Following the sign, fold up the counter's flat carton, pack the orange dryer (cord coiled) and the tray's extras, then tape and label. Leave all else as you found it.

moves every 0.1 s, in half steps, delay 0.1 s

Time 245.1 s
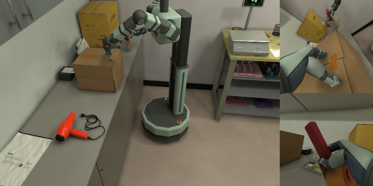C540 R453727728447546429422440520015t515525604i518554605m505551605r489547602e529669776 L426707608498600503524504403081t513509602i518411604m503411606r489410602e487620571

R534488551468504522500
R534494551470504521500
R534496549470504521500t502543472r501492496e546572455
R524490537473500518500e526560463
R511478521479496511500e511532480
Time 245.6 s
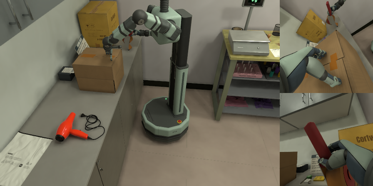C540 R461724742438513422436435541015t515524604i518554605m505551605r490547602e544686766 L426707608498600503524503403081t512509602i518411604m503411605r489410602e487620572

R484448494489490505500
R460422467499486498500i498472485m499483490r500495498 Lm500503501
R449408452504482494500e454408552 Lt499497501
R447410446505482491500
R446412444504482494500
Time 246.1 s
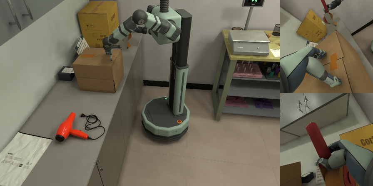C540 R456710739446504416433438540015t516524604i518554605m505550605r490545601e540678771 L426707608498600503524503403081t512509602i518411604m503411605r489410602e487620572

R448414444503482497500t500544472r501497499
R447414442503482497500 Lm500501501
R448416439503482497500
R448418437501484497500
R447420436502486499500 Lm500501500
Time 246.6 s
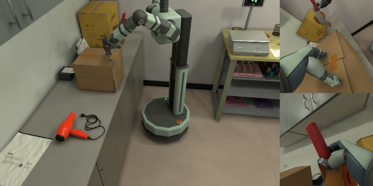C540 R443688724461508408424442527015t516524604i518553605m505550605r490545601e528660776 L426707608498600503524503403081t513510602i518411604m503412606r489410602e487621572

R446422434502486499500 Lt499497500m500501500
R446424434502486499500 Lm501500500
R447426431501486502500
R446428427501488502500 Lt499496501m500500501
R445432426501488502500t499544472
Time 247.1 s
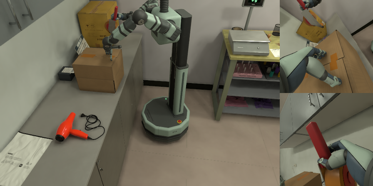C540 R429669707474509404419443516015t516524604i518553605m505550605r490545601e518658778 L426707608498600503524503403081t513509602i518411604m504411605r489410602e487620572

R447436425499490503500 Lt499496501
R447440420498492505500 Lm500499500
R445444417498492505500
R446450414498492505500
R446454412498494505500 Lm499499500
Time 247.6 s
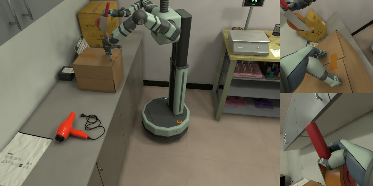C540 R415654687483508402419442509015t515523604i518553605m505550605r490546602e495661775 L426707608498600503524503403081t513509602i518411604m504411605r489410602e487620572

R447460410499494507500
R447466405499496509500 Lm499499500
R447474405498498510500 Lm499498500
R448480402497498508500
R448490402497500508500
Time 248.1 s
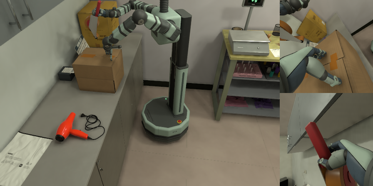C540 R401644663488505401422438506015t515523604i518553605m505550605r490546602e469660762 L426707608498600503524503403081t513509603i518411604m504411605r489410602e487620572

R450496402498502510500
R450508402498504510500
R452516401497504508500e436528399
R453526405498506505500
R454536411499506503500
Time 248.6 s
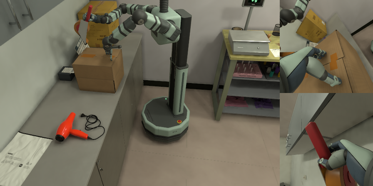C540 R386646635487500401427433510015t515523604i518553605m505550605r490546602e447665734 L426707608498600502524503403081t513509603i518411604m503410605r489410602e487620572

R462536425501506502500 Lt499497500
R472534443501506502500
R486518471
R496508491
Rt499544472i498473486
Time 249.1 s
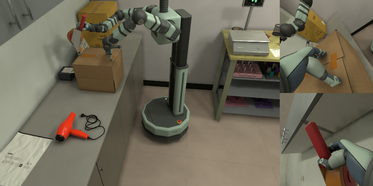C540 R378654620483500402427433513016t515523604i518553605m505550605r490546602e442669720 L426707607498600502524503403081t513508602i518411604m503409605r489410602e488620572

hold
hold
hold
R503496501r501494497 Lm500501500
hold
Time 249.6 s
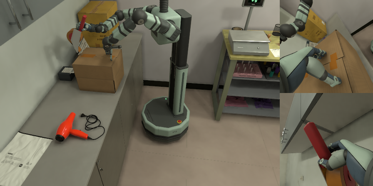C540 R378654620482500402427433513016t513523604i519553605m505550605r490546602e442669720 L426707608498600502524503403081t513508602i518411604m503409605r489410602e487620572

hold
hold
Lm500501501
hold
hold
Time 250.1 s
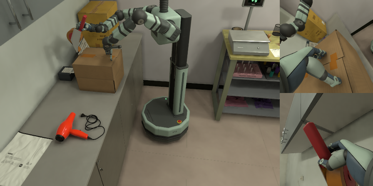C540 R378654621482500402427433513016t513523604i519552604m505550604r490546601e442669720 L426707608498600502524503403081t513509602i518411604m503410605r489410602e487620572

hold
hold
Lm500502501
hold
hold
Lm500502500
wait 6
Lm500503501
hold
hold
hold
Rt502545472 Lt498497501
hold
hold
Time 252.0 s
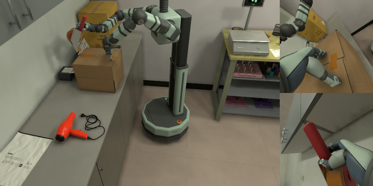C540 R378654621482500402427433513016t513523604i519552604m505550604r491546601e442669721 L426707608498600503524503403081t513509602i518411604m503410605r489410602e487620572

hold
hold
hold
hold
hold
Lm500501501
hold
hold
hold
hold
Lm501501500
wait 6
Lm501500500
hold
hold
hold
hold
Lm500500501
hold
Rt503545472
hold
hold
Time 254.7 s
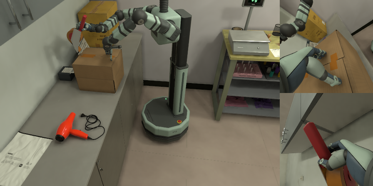C540 R378654620482500402427433513016t514523604i519553604m505550604r491546601e442669721 L426707608498600503524503403081t513509603i518411604m503410605r489410602e488620572

R506504498502500504500
R512516493502500510500
R521530487504500514500
R528538484503500518500
R529538486503500518500 Lm501500500
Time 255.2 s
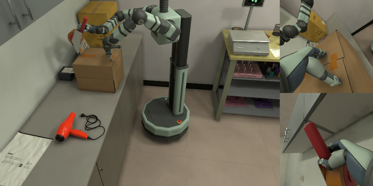C540 R380657619482500402431429512016t514523604i519553604m505549604r491546601e442671719 L426707608498600503524503403081t513509603i518411604m503411606r489410602e488620572

R524532490502500514500
R519524494502500504500
R518520497500500494500
R518514497497500482500 Lt499497500
R518512497496500469500
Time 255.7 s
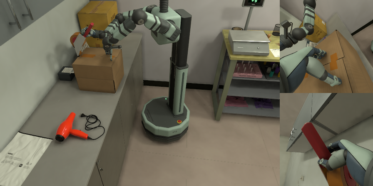C540 R386665617482500402436424512016t513522604i519552604m505550604r491547602e443675718 L426707608498600503525503403081t513509603i518411604m503410605r489410602e488620572

R518504497494500466500i497477488
R518500497493500468500t509546471i497479489r501490496 Lt499496501
R517500495495500478500e504506509
R520500496t514546472i498482490r501487494
R530502494
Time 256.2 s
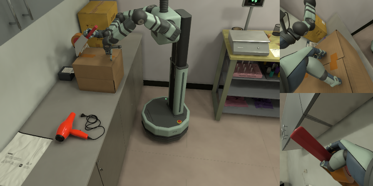C540 R390666616482500402419443515014t504522603i519547603m506550604r491553603e444675722 L426707608498600503524503403081t513509602i518411604m504410605r489410602e487620572

R542500491t516546471r500487494
R552500489500498500500t517546471m499482490r500488495 Lt499497500
R553500491501500502500 Lm500499500
R552502489501500502500 Lt499497500
R552504489t518547470m501485492r500490496
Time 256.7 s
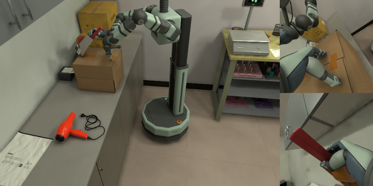C540 R401666615482500402419443515015t504522603i516548603m503550605r491553602e444677723 L426707608498600502524503403081t513509602i518411604m504410605r489410602e488620572

R548502491
R540500492500500500500t520547470m502486493
R526502494 Lm500501501
R512502497t521547469r501489496
hold
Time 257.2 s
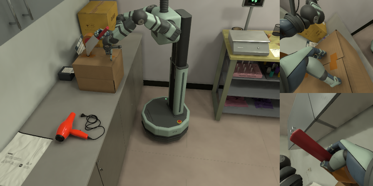C540 R412666612482500402420441515015t504522603i516548603m502551604r491553602e444679721 L426707607498600502524503403081t513509602i518411604m503410605r489410602e487620572

hold
hold
Rt521548468r500490496 Lm501501500
hold
hold
Lt500497501
Lm500502500
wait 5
Lm501501501
hold
hold
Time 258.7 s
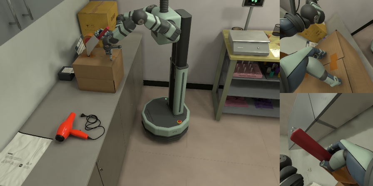C540 R412666613482500402421441515015t506522603i516548603m502551605r490553602e444679721 L426707608498600502524503403081t513509602i518411604m503410605r489410602e487620572

hold
hold
Rt520548467i501482491m502485492
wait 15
Lm500501501
hold
hold
R502502499
hold
Lt500497500
hold
Ri499483492m503484492r500490495
hold
Ri498482491m501483491 Lm500502500
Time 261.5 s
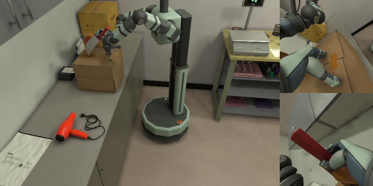C540 R412666612482500402421441515015t508522604i519549604m503551604r490553602e444679721 L426707608498600503524503403081t513509602i518411604m503410606r489410602e487620572

Ri494481490m497480489
hold
hold
Ri499481491m500482490r500491496
Lt501498501
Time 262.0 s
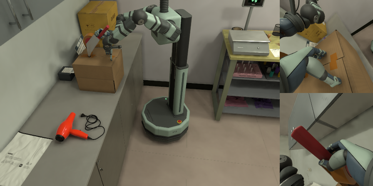C540 R412666612482500402421441514015t510522604i517549604m504551605r490553601e444679721 L426707608498600502524503403081t513509602i518411604m503410605r489410602e487620572

Lm501503500
Ri498481490m503483491
hold
hold
Rm505484492
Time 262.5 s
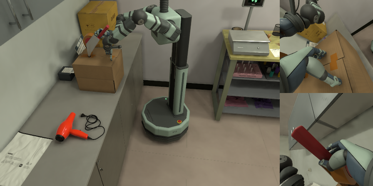C540 R412666613482500402421440514016t510522604i517549604m499552605r489553601e444679721 L426707608498600502524503403081t513510602i518411604m504411605r489410602e487620572

hold
Lm500501501
Rm503482490r500491497
hold
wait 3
R499506498502500504500
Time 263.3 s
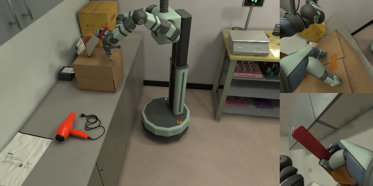C540 R412666612482500402421440514016t510523603i517550604m500552605r489554601e444679721 L426707608498600502524503403081t513509603i518411604m503411605r489410602e487620572

R499506498503500512500
R497508497505500522500 Lt501497500
R495506498505500528500
R488500498506502530500e500504494
R479490502505502528500t512545468i500477489m504483491e499498498
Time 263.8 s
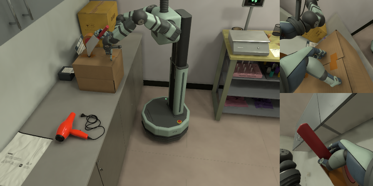C540 R411667612482500402435425512015t515524603i517552604m500551604r489551601e444679720 L426707608498600503524503403081t513509602i518411604m503410605r489410602e487620572

R462482507503500523500
R444476511502500514500t508543470i500474488m503483491r501496499
R427482513t503541472m498481489
R419494514t499538474i501472486r501499501
R420504516t495535477i501469485m503486492
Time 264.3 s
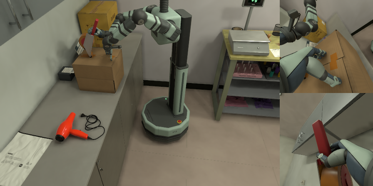C540 R398662614482499402447416510007t530532601i516556606m502548603r490545599e443676719 L426707608498600503524503403081t513509602i518411604m504410605r489410602e487620572

R427514513502500495500
R456528508502500495500t490532479i502469484m502487492r500498500
R487538501502500495500
R505544496502500488500t489531477i503470485m503492496r500498500 Lm500503501
R505548496500500480500
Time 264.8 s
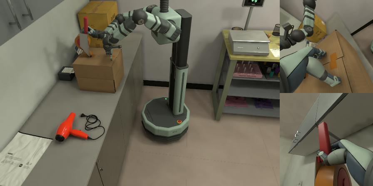C540 R387662617482498402446416512002t533537599i515557605m502545602r490543600e442676715 L427707608498600502524503403081t513507602i518411604m504410605r489410602e487620572

R502544495501500471500
R500542496500500463500e509518520 Lm500502500
R501542493497500458500e509516520
R501542493497500458500
R505538491497500462500
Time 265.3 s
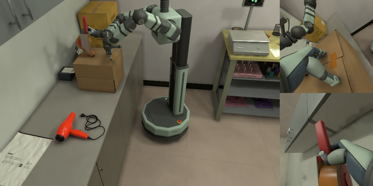C540 R387665617482500402427433514000t534538598i514556605m504546603r490544601e443677718 L426707608498600502524503403081t513506602i518411604m504412605r489410602e487620572

R504494500492502475500t486529479i503474487m500497499r500499500 Lm499499500
R506492500496500486500t487532477i503469485m500490496r500498499
R505492502 Lm498498500
Lt499499500
Lm499497500
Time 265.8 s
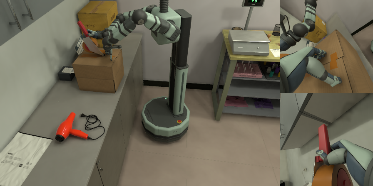C540 R388668616482500402417447515000t536536598i515552605m505541602r490540599e444677721 L426707608498600503524503403081t514508602i518411604m503412605r489410602e487620572

Rt486534475
hold
Lm500497500
hold
hold
Lm500498500
hold
Ri502471485m500490494
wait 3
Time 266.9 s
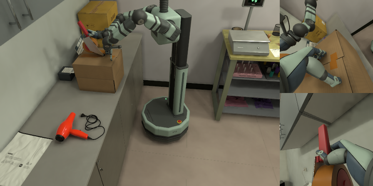C540 R388668616482500402417446515000t536536599i514552605m504540602r490540599e444677721 L426707608498600503524503403081t514508602i518411604m503410605r489410602e487620572

Lm501499500
hold
hold
hold
hold
Lm501500500
hold
hold
Lt499498500
hold
Lm500501500
hold
Lt498498501
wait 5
Lm501500501
hold
hold
hold
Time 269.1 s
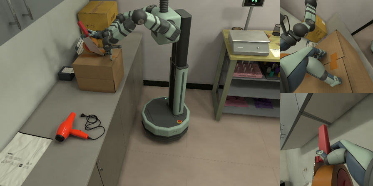C540 R388668616482500402417446515000t536536599i514552605m503539602r490540599e444677721 L426707608498600502524503403081t513509602i518411604m503410605r489410602e488620572

hold
hold
hold
Lm501501500
hold
hold
Rm501491493
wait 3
R486482502 Lm501501501
R469466504
R457452505500500504500
R457454501503500512500
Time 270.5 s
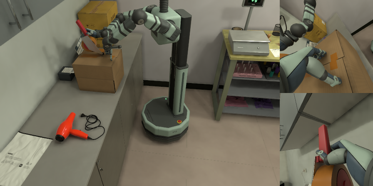C540 R383664617482500402417446515000t536536599i514552605m504539601r490540599e443674720 L426707608498600503524503403081t513509602i518411604m503410605r489410602e488620572

R465462499505502522500
R478476499507502527500
R483484496507500532500
R485482495508500534500
R484486494508500534500
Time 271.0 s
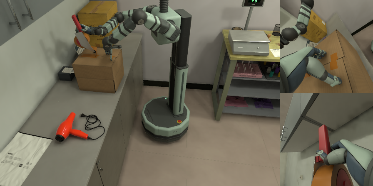C540 R376657617482500402429431513000t536536599i514552605m504539601r490540599e441672715 L426707608498600503525503403081t513509602i518411604m503410605r489410602e488620572

R483488496506500534500 Lm501500500
R482496499506500534500
R483504501507500532500
R487508501505500526500
R492508501504500520500
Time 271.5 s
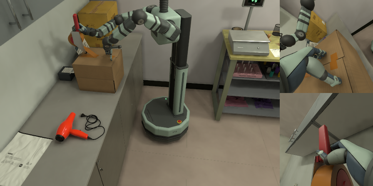C540 R371656616482500402453412509000t536536598i514552605m504539601r490540599e441674703 L426707608498600502525503403081t513509602i518411604m504410605r489410602e488620572

R496506502503500512500
hold
R504498500501500502500
R504496500
hold
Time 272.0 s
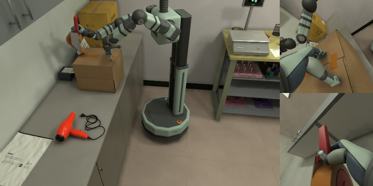C540 R369658616482500402462408507000t536536598i514551605m504539601r490540599e442677696 L426707608498600502525503403081t513509602i518411604m504410605r489410602e488620572

hold
hold
hold
Lt498497500
R507496501
Lm500501500
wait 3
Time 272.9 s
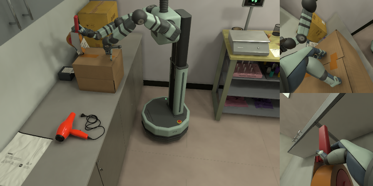C540 R370658616482500402462408507000t536536598i514551605m504539601r490540599e442677697 L426707608498600502524503403081t513509602i518411604m503410605r489410602e488620572

hold
hold
hold
hold
hold
Lm501502501
hold
hold
hold
hold
hold
hold
hold
hold
hold
Ri503472486m500492495
hold
hold
hold
Lm501503501
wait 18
R508472503501500502500 Lm500503500
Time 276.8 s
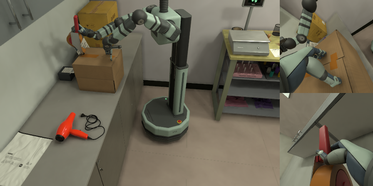C540 R370658616482500402462408507000t537536598i514551605m504538601r490540599e442677697 L426707608498600503525503403081t513509602i518411604m503410605r489410602e488620572

R516444506502502506500
R538428519505506517500
R561434531508510529500e496448588
R575438549509512533500 Lt498497500
R579442560510508528500 Lm501503501
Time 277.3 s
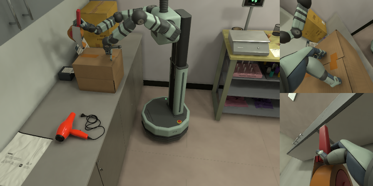C540 R376646619478501403473404506000t537536598i514551605m504538601r490540599e440667710 L426707608498600502524503403081t513509602i518411604m503410605r489410602e488620572

R579450569509504522500
R577460576510502518500
R573474582509502511500
R571486587509500507500 Lm501503501
R568500591508500503500e565498598
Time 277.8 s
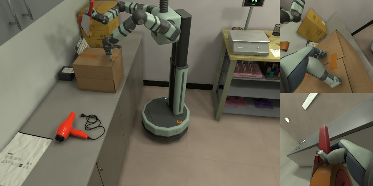C540 R395634638472504404491400499000t537536598i514551605m504538601r490540599e448654737 L426707608498600503524503403081t513509602i518411604m503410605r489410602e488620572

R565508592506500500500
R563520593505502496500
R560528590503502497500t485534475i503474487m500494496 Lt498496501
R558538586503502497500
R557544584503504497500 Lm501503501
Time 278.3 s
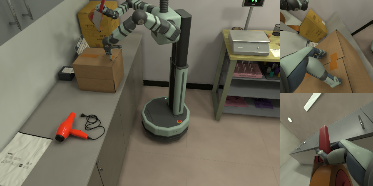C540 R412638663470508405489401495000t537536598i514551605m504538601r490540599e468656762 L426707608498600503525503403081t513509602i518411604m503411605r489410602e488620572

R556550583502506495500m501492494
R555554579502508495500 Lm501502501
R553560575500508496500
R554564573500510496500
R554568571498510496500 Lm501502501
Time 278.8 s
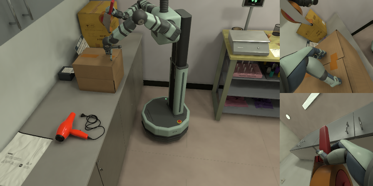C540 R425652685464510407485401495000t537536598i514551605m504537600r490540599e494664775 L426707608498600503525503403081t513509602i518411604m503411605r489410602e487620572

R553570569498512496500e577500509 Lt498497500
R549576566498512496500e565498505
R551576563498514496500e556498500
R550578562497514499500
R550582562497516499500
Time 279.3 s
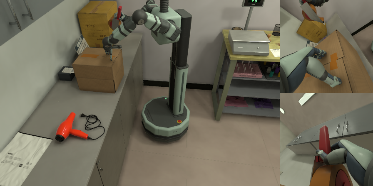C540 R438671703454510412480402500000t537536598i514551605m504537600r490540599e514665777 L426707608498600503525503403081t513509602i518411604m503410606r489410602e487620572

R548584558497516499500
R549584555497518499500e546544490
R548586553496518502500e578570478
R550588551496518502500e588586463
R549588549496518502500e580584453 Lm501502500
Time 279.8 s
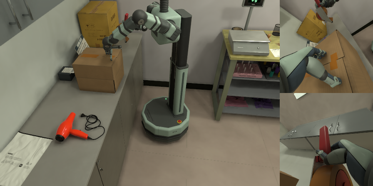C540 R451692720440507420480402507000t537536598i514551605m504537600r490540599e527675775 L426707608498600503525503403081t513509602i518411604m504411606r489410602e487620571

R548588547496520502500
R544590542496518502500
R537592532497516499500
R516580508505508496500
R493558483511502491500
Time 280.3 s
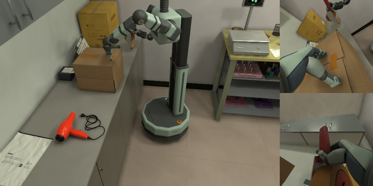C540 R462716732428503431483402514000t537537598i514551605m504537600r490540599e544697760 L426707608498600503524503403081t513509602i518411604m504411605r489410602e487620572

R473530466522498484500
R465508454531496481500 Lm500501501
R464502446534494477500
R464504446534496477500
R466508445534496477500t484534474m501493495
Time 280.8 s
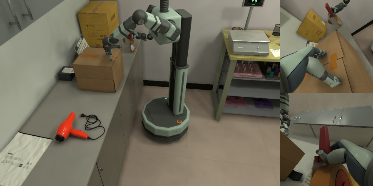C540 R456725724431525432469405496000t537536598i514551605m504537600r490540599e532688769 L426707608498600503524503403081t513509602i518411604m504411605r489410602e487620572

R467512447534496477500 Lt499497501
R468518450534496477500
R471522458534496477500
R473526468534496477500e417450504
R477530475534494477500e448462500 Lm499500500
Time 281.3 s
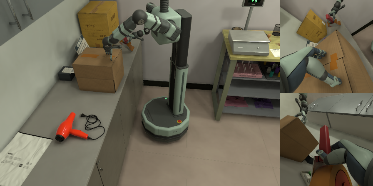C540 R448731711442557442451419468000t536537598i514551605m504538601r490540599e510672777 L426707608498600503524503403081t513509602i518411604m504411606r489410602e487620572

R480534489534494477500e487472501
R484538504534496477500e514480503 Lm499499500
R488542523534496477500e528486504
R491544534534496477500
R494546542534496477500
